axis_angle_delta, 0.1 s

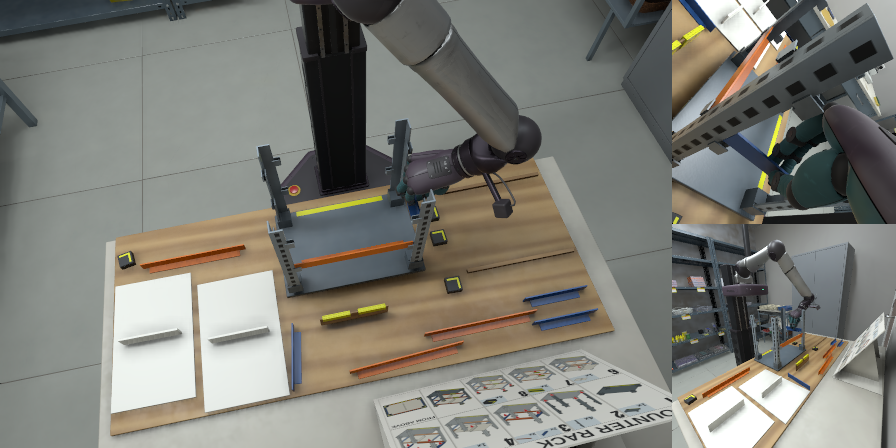R 462 67 165, -25 -11 -96, -3 -99 12, 0, tips 15 38 124, 24 52 125, 7 53 125, -10 42 58, -22 41 53. Base. Camera 931 -137 992, -47 4 -88, 19 98 -5

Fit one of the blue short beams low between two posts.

position: 0.0 -0.1 -0.3; rotation: 0.00 -0.36 0.93 1.2; gripper: 0.0; thumb: 0.1 0.5 -0.2; index: -0.1 -0.3 -0.1; middle: 0.0 -0.3 -0.2; ring: 0.0 0.0 0.0; little: 0.1 0.0 -0.1
